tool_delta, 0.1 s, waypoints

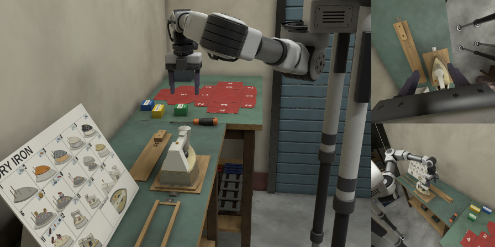R -14 361 1253, 0 100 0, 98 0 -19, 70. Base. Camera 1399, -1 36 93, 100 3 0

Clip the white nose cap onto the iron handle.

done
